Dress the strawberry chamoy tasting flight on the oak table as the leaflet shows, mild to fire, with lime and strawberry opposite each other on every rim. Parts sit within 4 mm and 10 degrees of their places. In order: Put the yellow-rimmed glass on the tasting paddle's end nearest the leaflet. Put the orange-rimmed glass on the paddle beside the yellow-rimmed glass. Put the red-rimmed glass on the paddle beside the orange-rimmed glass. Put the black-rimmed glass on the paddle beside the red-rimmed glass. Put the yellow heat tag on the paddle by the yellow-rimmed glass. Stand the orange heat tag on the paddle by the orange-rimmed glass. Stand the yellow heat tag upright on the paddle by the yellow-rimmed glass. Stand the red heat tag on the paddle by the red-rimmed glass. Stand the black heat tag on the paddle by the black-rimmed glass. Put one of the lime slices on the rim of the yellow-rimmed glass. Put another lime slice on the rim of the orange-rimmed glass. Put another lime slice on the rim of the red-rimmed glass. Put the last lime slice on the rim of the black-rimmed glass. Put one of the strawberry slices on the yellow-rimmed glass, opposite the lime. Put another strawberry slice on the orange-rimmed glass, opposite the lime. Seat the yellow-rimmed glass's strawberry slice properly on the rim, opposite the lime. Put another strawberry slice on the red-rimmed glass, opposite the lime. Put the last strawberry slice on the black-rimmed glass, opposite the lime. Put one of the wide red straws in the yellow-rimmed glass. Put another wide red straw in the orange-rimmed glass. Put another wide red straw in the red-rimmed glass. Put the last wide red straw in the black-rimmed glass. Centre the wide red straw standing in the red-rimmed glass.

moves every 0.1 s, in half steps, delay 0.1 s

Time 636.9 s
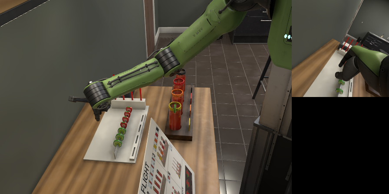C533 R445654460482597513512489599010t515529624i515564625m507544574r490540566e514603465

hold
hold
hold
hold
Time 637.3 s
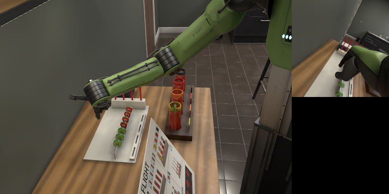C533 R444654460482597514512489599010t515529624i515564625m507544574r490540566e514603465

hold
hold
hold
hold
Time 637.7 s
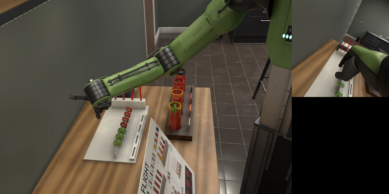C533 R444654461482597513512489599010t515529624i515564625m507544574r490540566e514603465

hold
R512520496498502498500 B500500500
R524544488497502494500
R538566482495504493500
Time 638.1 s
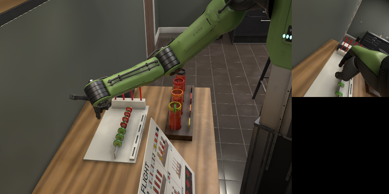C533 R445655460482598513513489599010t515529624i515564625m507544574r490540566e514604465

R545576479493504491500
R555590477492506489500
R553592478492504487500
R532580485493502483500
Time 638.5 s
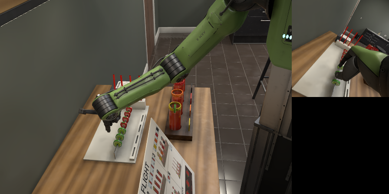C533 R456673456490599508516493599010t515529624i515564625m507544574r490540566e521611459

R509560493495502479500
R495538497497502480500
R496522499498500484500
R498510500
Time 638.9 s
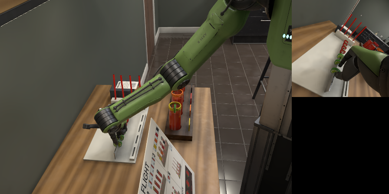C533 R459684454502600505516495599010t515529624i515564625m507544574r490540566e518610451

R502502500499500496500
hold
R500498500500500500500
hold
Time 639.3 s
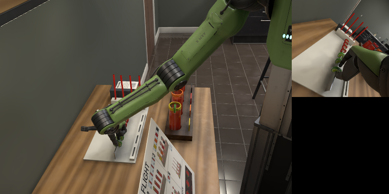C533 R459685454507600504516495599010t515529624i515564625m507544574r490540566e516609449

hold
R500500500
R498500500
hold
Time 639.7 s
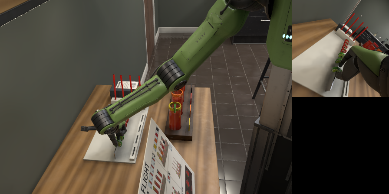C533 R458685454506600504516495599010t515529624i515564625m507544574r490540566e516609449

hold
hold
Rt500505500i501495500
hold
Rt500505500i500495500
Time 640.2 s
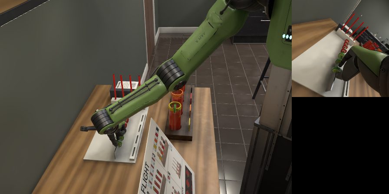C533 R458685454506600504516495599006t515531624i516562626m507544574r490540566e516609449

Rt500504500i500495500
Rt500504500i500495500
Rt500504500i501495500
Rt500505500i501494500
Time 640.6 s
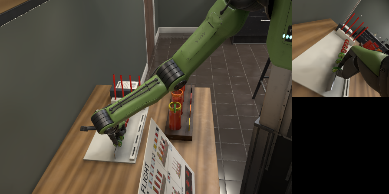C533 R458685454506600504516495599000t515536624i516557626m507544574r490540566e516609449

Rt500503499i501496499
Rt500506498i501493497m500500497r500500498
Rt500506497r500500497
R502490498t501509497i501491497m500500497
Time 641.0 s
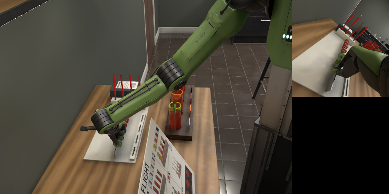C533 R458685454506600504516495599000t515537625i516555626m507544573r490540565e516609449

R502470498504498499500m500500497r500500497
R497456496504494499500m500500497r500500497
R495456497502486500500
R493462493498476500500m500500497r500501498
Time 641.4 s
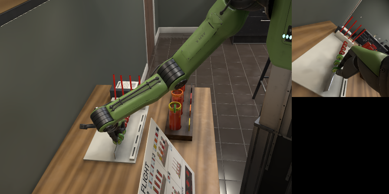C533 R458679454506600506513493599000t515537624i516554626m507544568r490540561e517609453

R493470491496468499500
R492472489496464499500
R492472487496462499500r500501498
R494472487496462501500
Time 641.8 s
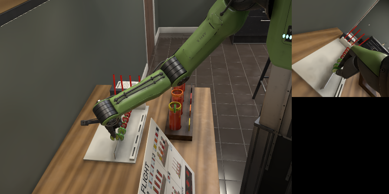C533 R456673452506600506493495600000t515537624i516554626m507544566r490541559e520610458

R494472485498462500500
R494472485498462500500
R496472485498462500500
R497472482500460500500
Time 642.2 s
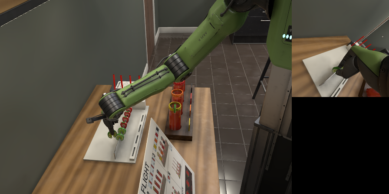C533 R455667449504600505463497593000t515537624i516554626m507544566r490542558e523609467

R497472482500460502500
R497472482500462502500
R499472480502462502500
R499470478502462502500
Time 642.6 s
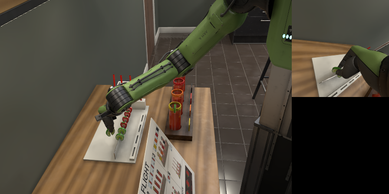C533 R454661446501600506441496581000t515537624i516554626m507544566r490542558e525608472

R501470478503462504500
R501470478503462504500
R501470478505462503500
R503472477505464503500
